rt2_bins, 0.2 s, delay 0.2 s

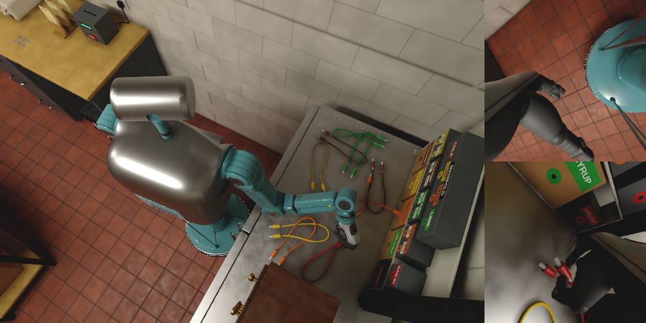R -5 -650 1101, -28 20 -94, -56 -83 -1, 3, tips 18 34 106, 19 59 107, 6 45 63. L 93 230 658, -75 -4 -66, -65 -16 75, 96, tips 15 12 123, 21 -106 124, 4 -106 125. Base. Camera -269 -405 2282, 34 19 -92, 38 -92 -5

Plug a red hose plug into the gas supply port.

0 129 123 119 128 128 124 255 128 129 128 128 127 128 128 128 128 128 128 128 128 128 128 0 128 128 128 128 128 128 128 128 128 128 128 128
